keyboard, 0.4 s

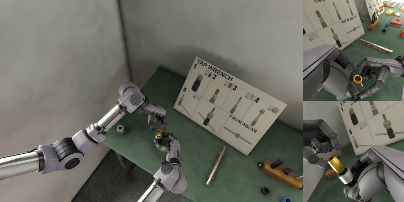R 23 945 397, -64 41 65, 71 0 70, 24, tips 16 25 124, 22 63 125, 5 64 125, -12 42 56, -28 39 51. L 19 879 408, 8 83 -56, -94 -12 -31, 7, tips 15 -29 124, 21 -58 126, 5 -45 62, -12 -43 56, -28 -40 51. Base. Camera 1011, -1 84 54, 100 2 0

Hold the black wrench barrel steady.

R> x15 thumb -2 0 0 ring 0 1 0 little 0 1 -1 L> f10 x7
